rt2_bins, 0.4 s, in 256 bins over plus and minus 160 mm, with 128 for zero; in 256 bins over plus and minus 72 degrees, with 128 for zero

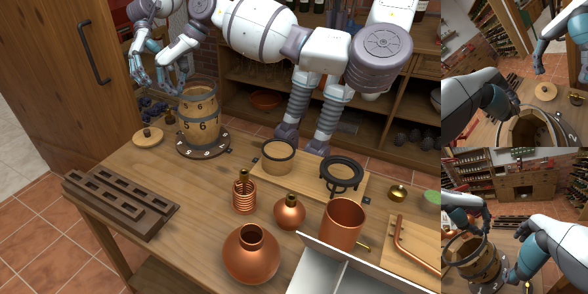R 623 -235 237, -21 57 -79, 96 26 -7, 91, tips 21 2 153, 30 114 154, 6 113 155. L 640 -88 243, 3 -1 -100, -96 27 -3, 0, tips 21 -47 153, 30 -64 154, 6 -64 154. Base. Camera 996 644 654, -44 -63 -64, -79 61 -6

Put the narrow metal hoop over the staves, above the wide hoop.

0 128 128 128 128 128 128 59 128 128 128 128 128 128 128 128 128 126 127 128 128 128 128 255 128 128 128 128 128 128 128 128 128 128 128 128
